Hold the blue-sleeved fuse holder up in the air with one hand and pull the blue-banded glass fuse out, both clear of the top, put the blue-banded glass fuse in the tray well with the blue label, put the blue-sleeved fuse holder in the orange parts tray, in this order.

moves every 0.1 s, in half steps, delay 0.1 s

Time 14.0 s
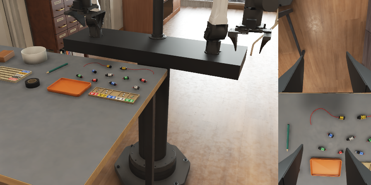C529 R453582540501600500591499459075 L591588485501600500591499459075

hold
R506506490498492499500 L485500506499498504500
R514518475497478497460 L460502516497494510460
R527534449495456496460 L422504531492486522460
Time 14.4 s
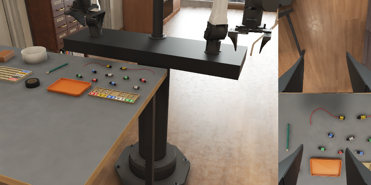C529 R453582540501600500591499459075 L591588485499600501590502457075

R537552422491432492460 L376504544487478534480
R549566402486414491500 L342504550484472544500
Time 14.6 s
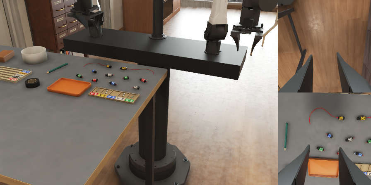C529 R455584539501600500593499465041 L588589487499600499591501459035

R553572391483404489500 L321502553483466551500
R556576387481398489500 L313502554485462555500
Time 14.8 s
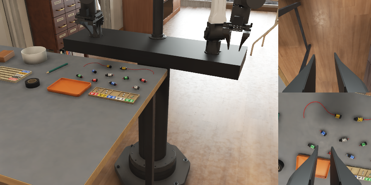C529 R458588533502600500598498481022 L578589492491599495592506461033

R557580386479394490500 L307502554488460558500
R556586387477392491500 L307502554491458560500
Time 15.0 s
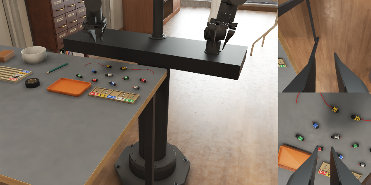C529 R462594525505600498600495503022 L566590497481598491593515465033

R555590389475390492500 L306500550492458562500
R549590395475396492500 L305498545494456563500
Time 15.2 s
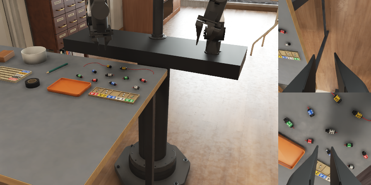C529 R466600518508600495596494526022 L553591502470594487592525470033

R543586406475404495500 L303496541494456566500
R533574423477418496500 L302494536496456567500
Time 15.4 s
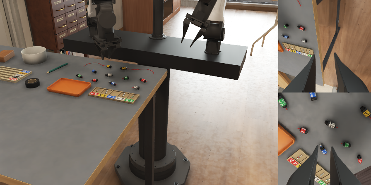C529 R470607511511599493587494549022 L541592508459590484590536474033

R522560443480434496500 L304490531496456567500
R515542458484452497500 L320482518497456563500
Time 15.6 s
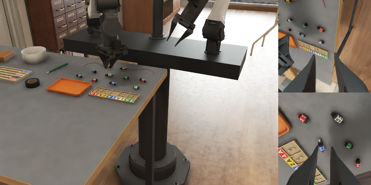C529 R473613506513599492575496566022 L528594514449584483585548479033

R509528471488466498500 L343474503493458557500
L378468489494464547500
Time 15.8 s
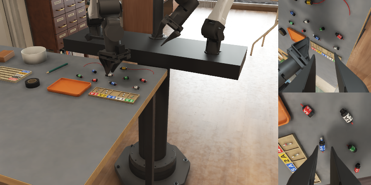C529 R474617503515598490566498575022 L516595520440578480580558484033

R505510488
hold
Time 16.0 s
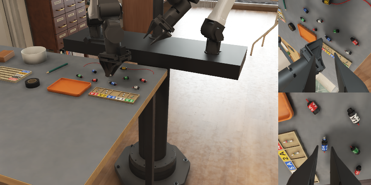C529 R474618501516598488561500579022 L506595521434571476575566489033

hold
R505508497498496499500
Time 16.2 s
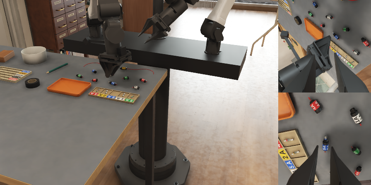C529 R474618501516598488560500580022 L502593520431566472571570493033

R515520489498492499500
R523534483498488499500
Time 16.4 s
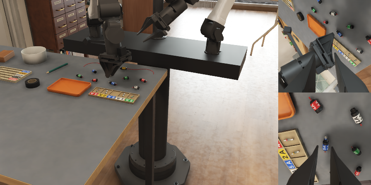C529 R474618501516598488560500580022 L501592519430565470569572494033

R528542479497486497500
R527542478497486497500
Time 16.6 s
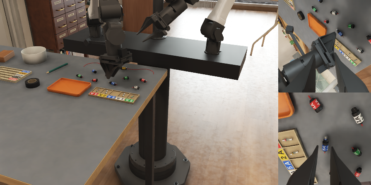C529 R475620500516598489558500581022 L501592519430564469569572494033

R520532483
R513522488
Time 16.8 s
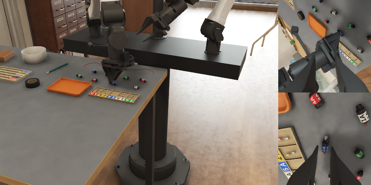C529 R477623499516598489556500583022 L501592519430564469569572494033

hold
hold
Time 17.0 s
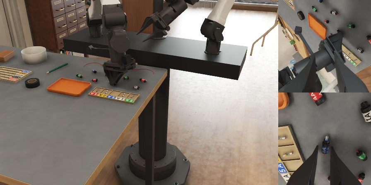C529 R478625498517598489554500584022 L501592519430564469569572494033

hold
hold
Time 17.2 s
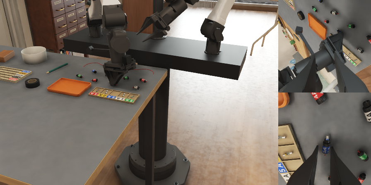C529 R478625498517598488554501584022 L501592519430564469569572494033

R504504498498498499478
hold
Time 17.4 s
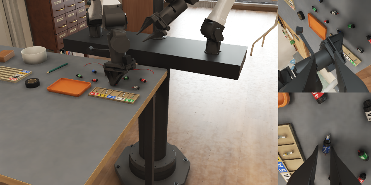C529 R478625498517598488554501584022 L501592519430564469569572494033

hold
hold
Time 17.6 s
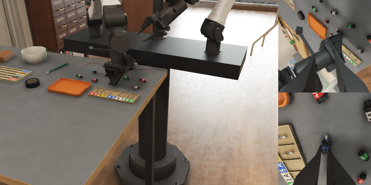C529 R478626498517598488554501584011 L501592519430564469569572494033

R503502500
R500486500501502496500
R497470503501508490500 L494500495
R492452504504528477500 L484502491
R488438505507548464500 L469504487
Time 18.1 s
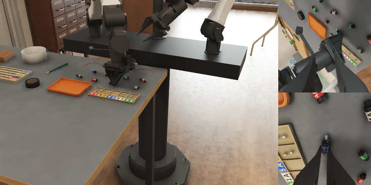C529 R478625498517598488555501584011 L501592519430564469569572494033

R479438506513564453500 L446506480
R478442508520572446500 L424506475
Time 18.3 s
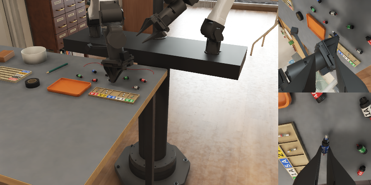C529 R476621497522597486561498579011 L500593519431565470570571494033

R481446504525574440500 L408506469
R479446500529574435500 L402506464
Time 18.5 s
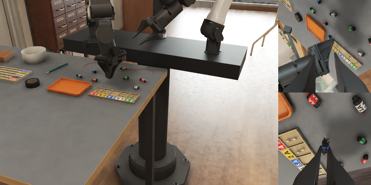C529 R473617497530594484572489568011 L496594518431566471571571495033

R476448498533572433500 L396504462
R474448496537570432500 L396506459
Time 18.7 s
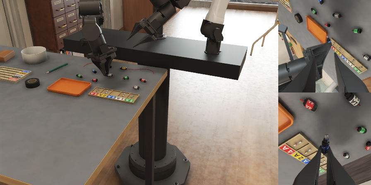C529 R470614497539590483581476554011 L489596516432567471571570494033

R474450496541568433500 L396508459
R477456499544562432500 L400508463
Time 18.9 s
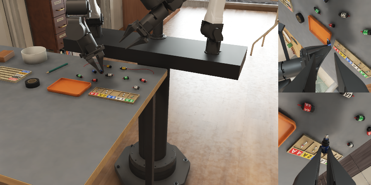C529 R466610496548585480584461537011 L482597514431566471571571494033

R482464503545554438500 L408506467
R487468502540542447500 L420506471
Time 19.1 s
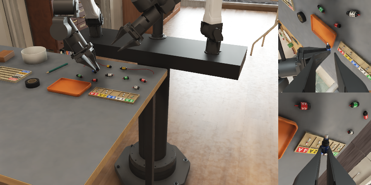C529 R462608495557579478582446520011 L475599511431566470570571494033

R497474503531528461500 L435502474
L453502478
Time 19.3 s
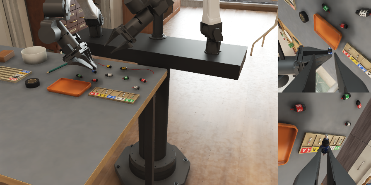C529 R459606494564573478576435505011 L468600509430565470569572494033

L469500484
L481498489
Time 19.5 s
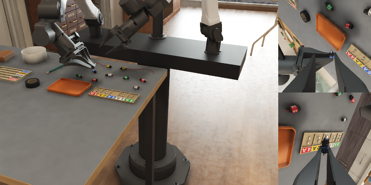C529 R459605494568570478571430498011 L464600508430564469569572494033

L488498492
hold
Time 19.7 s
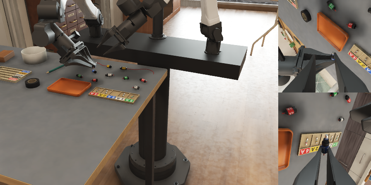C529 R460604495570569479569428496011 L463600507430564469569572494033

hold
hold
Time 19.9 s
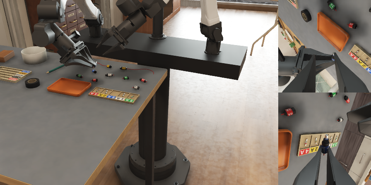C529 R460604495570568479569428496011 L462600507430564469569572494033

L493508486500496503500
L491522477503496503485
L486532470506494502500
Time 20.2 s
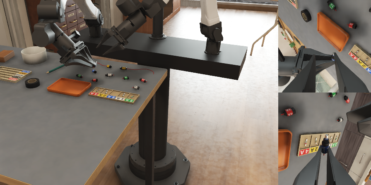C529 R460604495570568479569428496011 L462601507430564469569572494033

L482536466
L478528471
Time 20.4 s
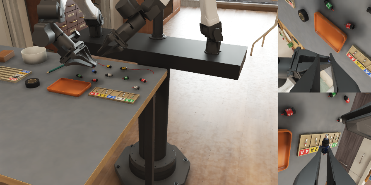C529 R460604495570568479569428496011 L462604505431566469570571496018

L475522477503498505500
L479512485502500507500
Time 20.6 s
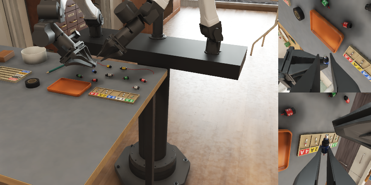C529 R460604495570568479569428496011 L461607502432566469570571498018

L482504490
hold
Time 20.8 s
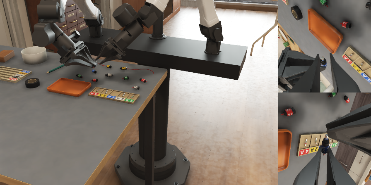C529 R460604495570568479569428496011 L460609501432566469570571498018

hold
hold
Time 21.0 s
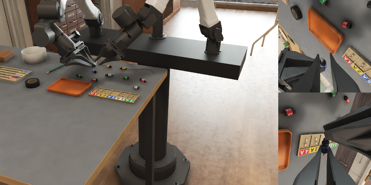C529 R460604495570568479569428496011 L460610500432566469570572498018

hold
L493496499502500501500
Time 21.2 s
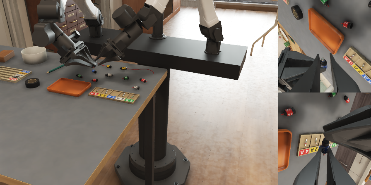C529 R460604495570568479569428496011 L459609500431565469569572498018

L493496499501498498500
hold
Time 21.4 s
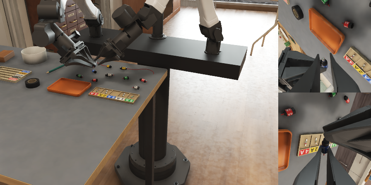C529 R460604495570568479569428496011 L459609500431565469569572498018

hold
hold
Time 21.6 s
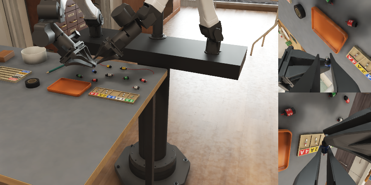C529 R460604495570568479569428496011 L458608500430565469569573498018

hold
L507512501504498495500
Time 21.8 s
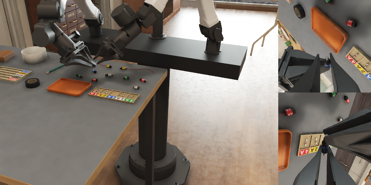C529 R460604495570568479569428496011 L458608500431565469569572498018

L510516503
L510518503504498495500
hold
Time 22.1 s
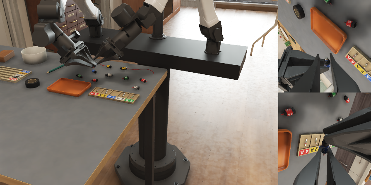C529 R460604495570568479569428496011 L458608500431565469569572498018

L506510502
hold
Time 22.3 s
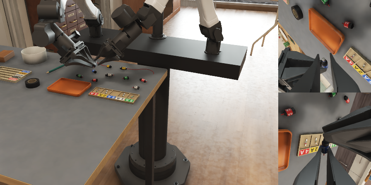C529 R460604495570568479569428496011 L459610500432566469570571499018

hold
L504506501503498497481
hold
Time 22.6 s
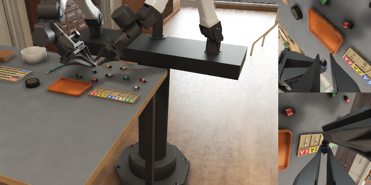C529 R460604495570568479569428496011 L459610500432566469570571499018

hold
hold
